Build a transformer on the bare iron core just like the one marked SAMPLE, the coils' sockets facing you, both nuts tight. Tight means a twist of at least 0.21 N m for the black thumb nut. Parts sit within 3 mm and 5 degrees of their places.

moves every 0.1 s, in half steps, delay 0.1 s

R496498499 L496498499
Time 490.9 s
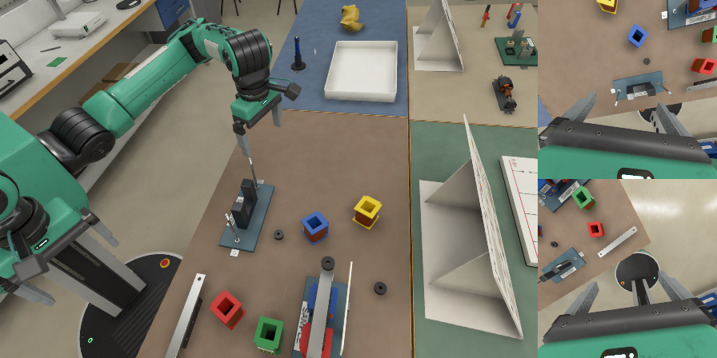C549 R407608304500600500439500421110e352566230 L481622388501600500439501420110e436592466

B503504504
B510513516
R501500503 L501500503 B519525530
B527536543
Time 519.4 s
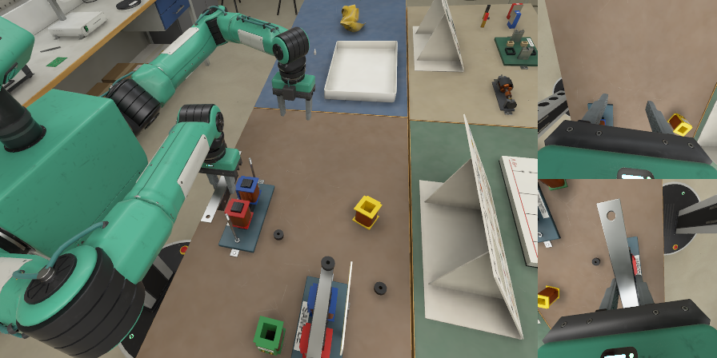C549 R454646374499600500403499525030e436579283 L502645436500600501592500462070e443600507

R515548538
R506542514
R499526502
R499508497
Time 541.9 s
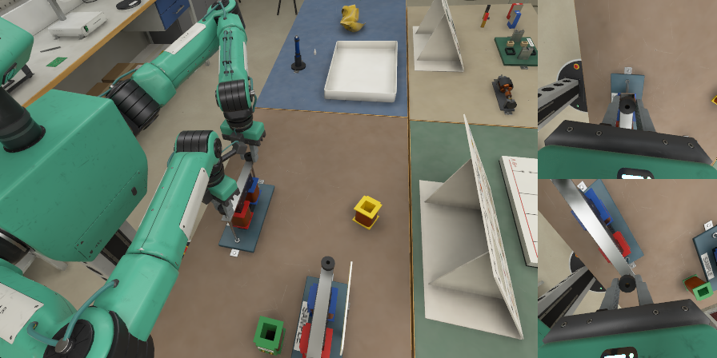C549 R451653360500600500580500439029e435594268 L465658407500600500592500462028e453594499

R499516497
R498512499
R498510499
hold
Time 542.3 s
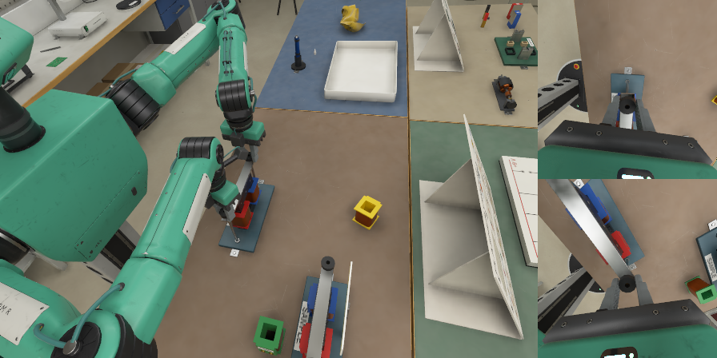C549 R451656360500600500579500439029e435596268 L465658407500600500592500462028e453594499

hold
R498502499500548500500 L498500499500550500500
R498500499500598500500 L498500499500600500500
R499500497500622500500e497482501 L498500499500620500500e501498498
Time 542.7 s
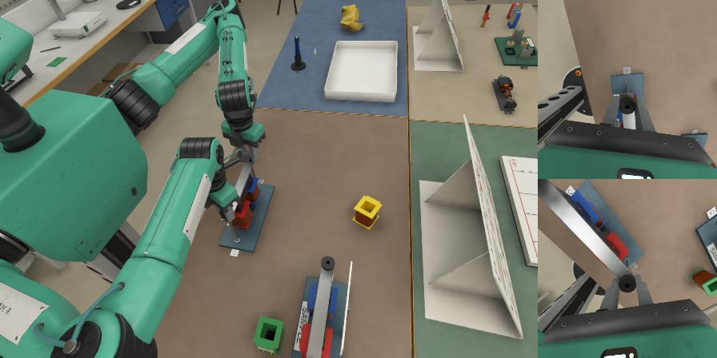C549 R451656360500600500564500423028e435596268 L465658407500600500581500441028e453594499

R499500497500624500500 L496500499500622500500
R499500497500622500500 L496500499500622500500
R499500497500622500500 L496500499500622500500
R499500497500622500500e497478503 L496500499500622500500e501498498
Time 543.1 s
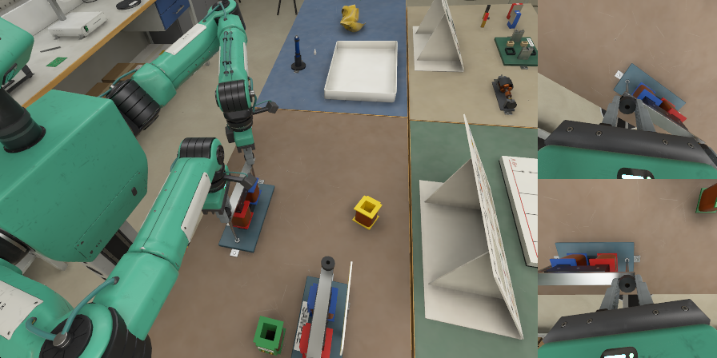C549 R451656360500600500469500405028e435592269 L465658407501600500494500400028e453595499

R499500497500622500500 L496500499500622500500
R499500497500622500500 L496500501500622500500
R499500497500624500500 L496500501501624503500
R499500497498624499500e495470509 L496500501502624501500e503500499
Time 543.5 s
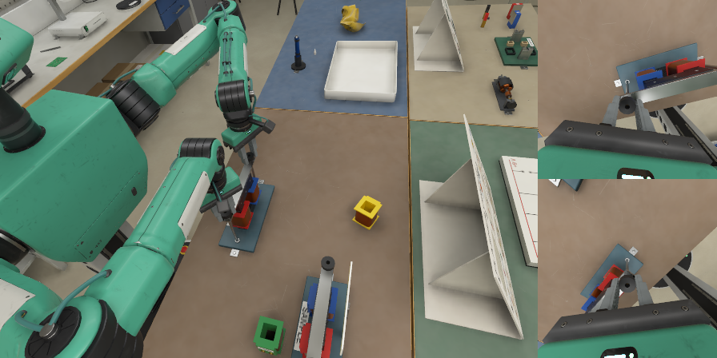C549 R451657360499600501411500454028e434588269 L465658407501600500425500434028e453595499

R499500497498622499500 L496500501502622501500
R499500497498622499500 L496500501500620500500
R499500497498622499500 L497500501500622500500e500502500
R499500497498622499500 L497500501502624501500
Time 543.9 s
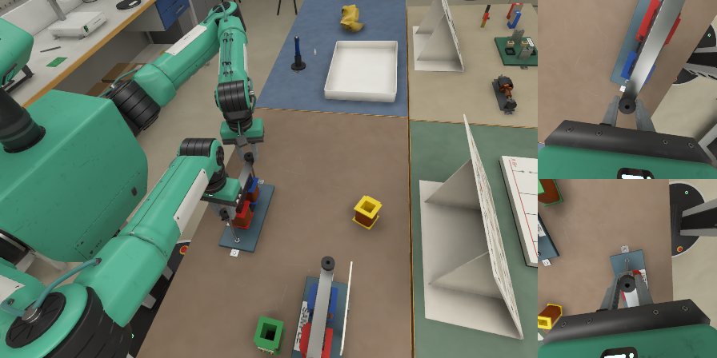C549 R451657360500600501409500541028e433582270 L465658407501600500401501516028e453596499

R499500497500622500500e492466512 L497500501502624501500
R499500497500624500500 L497500501502622501500e502504501
R499500497497622501500 L497500501500620500500
R499500497499622502500 L497500501502622501500e500496500
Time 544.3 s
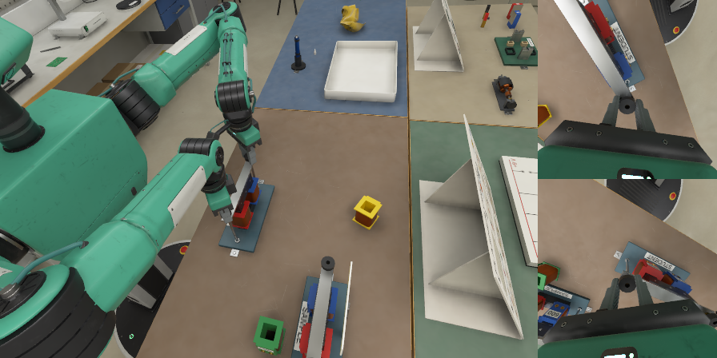C549 R451657360500600500485500599028e431573273 L465658407501600500461501592028e453597499

R499500497500622500500 L497500501502624501500
R499500497498624499500e487456523 L497500501500624500500
R499498497498622499500 L499500502500620500500
R499498497498622499500 L500500500502620501500
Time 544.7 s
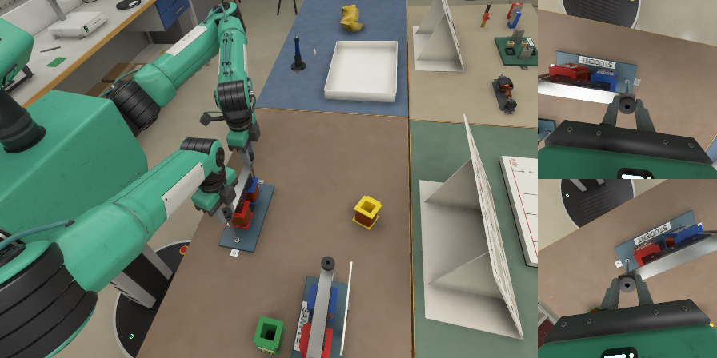C549 R451657360499600501559500581028e429567276 L465658407501600500537500593028e453596499

R499498497498614499500 L498500499502614501500e504502499
R499498497498572499500 L498500499500572500500
L498500499500528500500
hold
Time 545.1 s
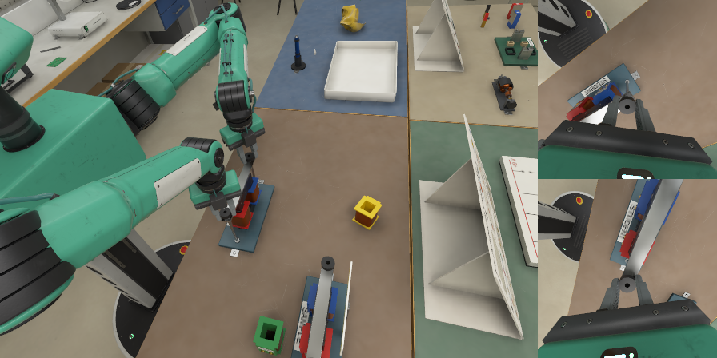C549 R451657360500600501596500527028e425558281 L465658407501600500586499551028e454597499

R499498497500500500500 L498500499500500500500
hold
R499498497499500502512 L498500499500500500512
hold
hold
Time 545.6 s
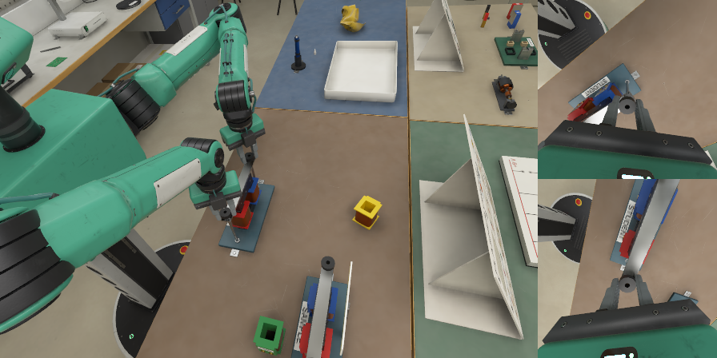C549 R451657360499600501596500527040e426558281 L465658407500600500587499550039e454597499

L498498499500498500500
R496498499499490497500 L496498499500490500500
R496498499501450498500 L496496499500450500500
R498496499500406500500 L497496497500406500500e501492498
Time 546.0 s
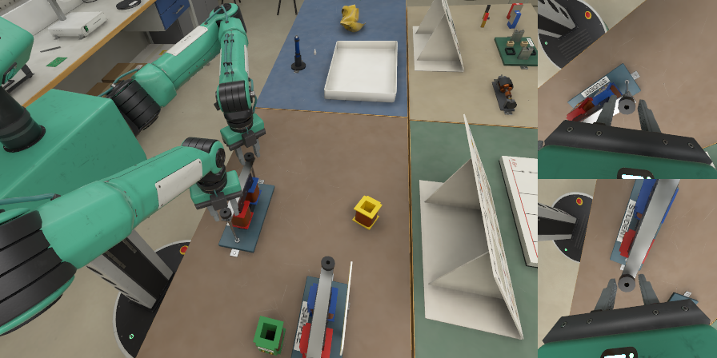C549 R452657360500600500596500529040e426558281 L465658408500600500585500552040e454597499

R499498497500382500500 L499496497501384498500
R498498499500378500500 L499498497501378498500
R496500501500378500500 L496498499500376500500e501500498
R496498501500378500500 L496498501500378500500
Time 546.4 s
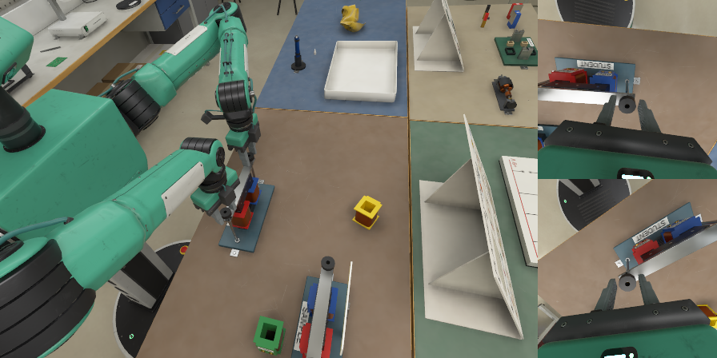C549 R452656360499600500538500593040e430569275 L465658407501600500513500599040e453596499

R496500499502378501500 L496498499500378500500e501496498
R499500497502378501500 L496498499502378501500
R499498497501378498500 L498498499502378501500
R498498499501378498500e507530492 L498500499501378498500e501496498
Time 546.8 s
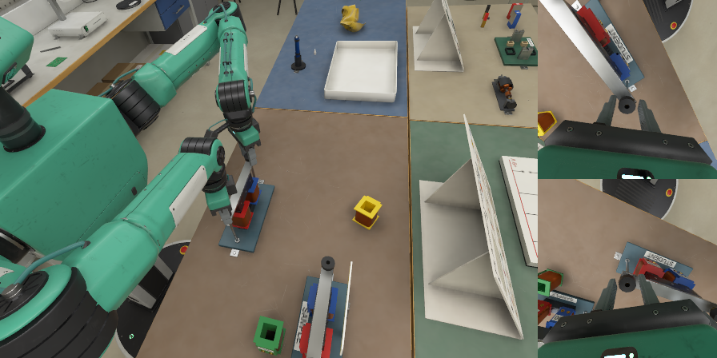C549 R451657360499600500462499592040e431576272 L465658407500600500440500580040e453596499

R496500501500380500500 L498498499501380498500
R496498499500380500500 L496496499500378500500
R498498499502378501500 L496498499500378500500e501494498
R498500499502378501500 L498498499500378500500
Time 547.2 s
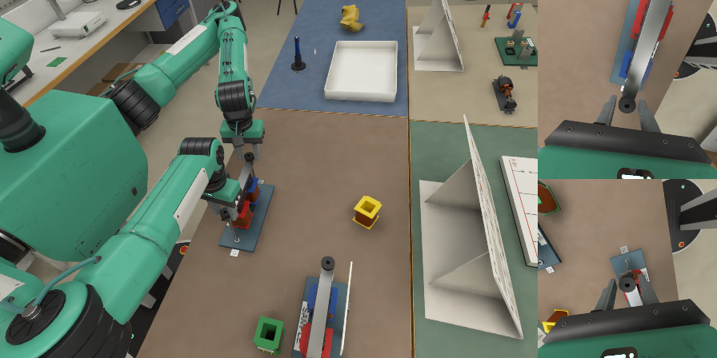C549 R451656360500600500402500518040e433584270 L465658407500600500400500492040e453595499

R498500499500378500500 L498498499500378500500
R496500499500378500500e505524497 L498498499502378501500
R498498499500378500500 L498498499502378501500
R497498497500378500500 L496498499501378498500e501494498
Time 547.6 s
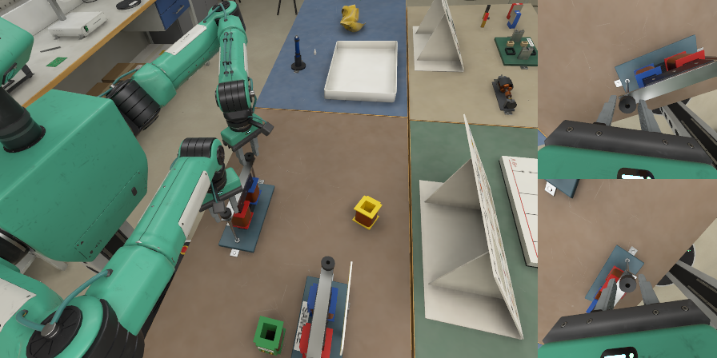C549 R452657360500600500418500443040e434588269 L465658407500600500435500424040e453595499

R496498499502378501500 L496500499501378498500
R498498499500378500500 L496498499501378498500
R498500499500380500500 L499498497500380500500e501494498
R498498499500378500500e503516499 L498498499500378500500
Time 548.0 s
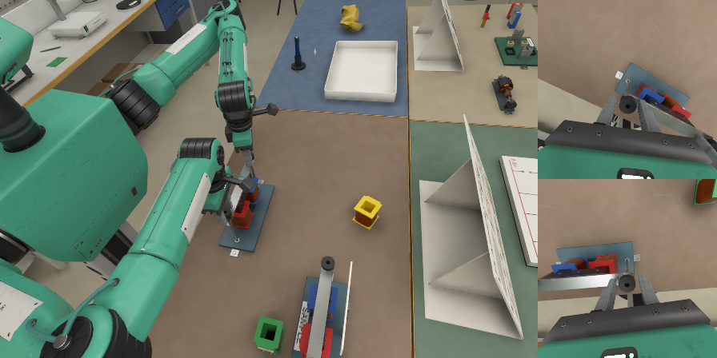C549 R451657360500600500493500400040e435593268 L465658407501600501518500402040e453595499

R496498499502378501500 L498498499501378498500
R496498499500386500500 L496498499501388498500
R498500499500426500500 L496498499500428500500
R498498499500472500478 L498496499500472500478
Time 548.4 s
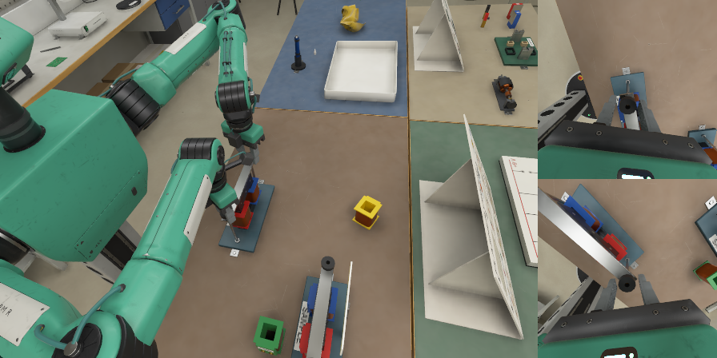C549 R451656360499600500577500436040e435597268 L465658407500600501590500457040e453594499

L498498499
R496498499
hold
hold
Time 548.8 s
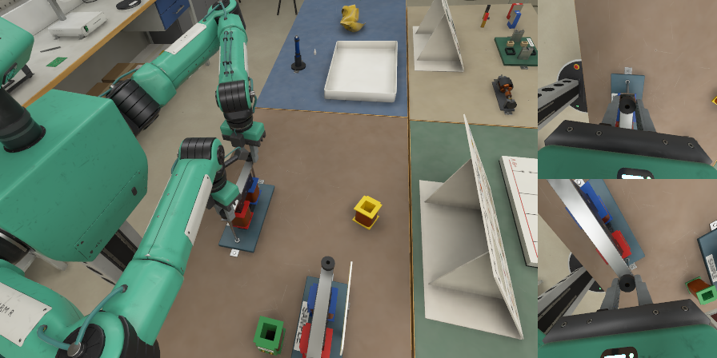C549 R451656360499600500580501440027e435597268 L465658407500600501592500461029e453594499

hold
R498498499501550498500 L496498499500550500500
R498498499501600498500e497482501 L497498497500600500500e502498501
R499498497500622500500 L497498497500622500500
R499498497498622499500 L496498499499622502500
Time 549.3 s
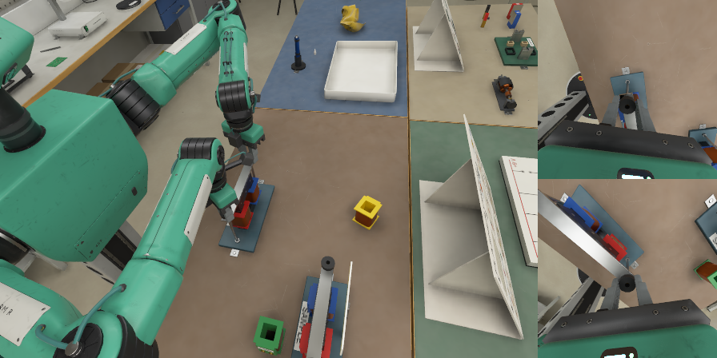C549 R451657360499600501545501411027e435595268 L465658407501600501566500425029e454594499

R499498497498622499500 L496498499499622502500e500502500
R499498497498622499500 L496498499499624502500
R499498497498622499500e498474508 L496498499500624500500
R499498497498622499500 L496498499499622502500
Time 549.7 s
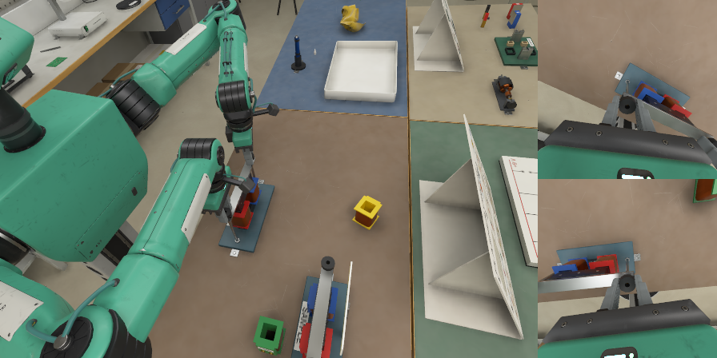C549 R451657360499600501459501409027e434591268 L465658407501600500483501401029e454595499

R499498497498622499500 L496498499499622502500e500500500
R499498497497622501500 L496498499499622502500
R499498497497622501500 L496498499499622502500
R499498497497622501500e496468511 L496498501499622502500e498500499
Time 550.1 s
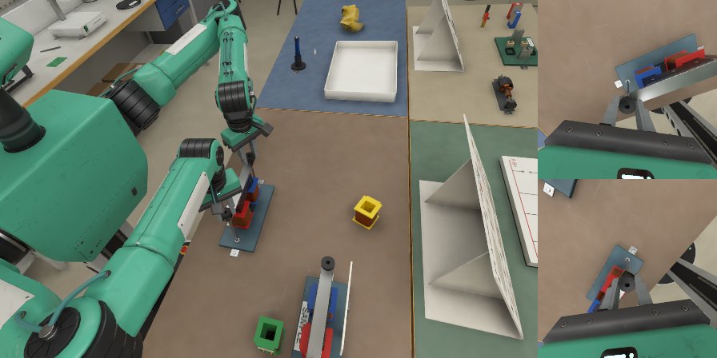C549 R451657360500600501403500475027e433586269 L465658407501600500412501452029e454595499

R499498497497622501500 L496498501499622502500
R499498497497622501500 L497498501499622502500
R499498497497622501500 L498498499499622502500
R499498497497622501500 L498498499502622501500e504500499
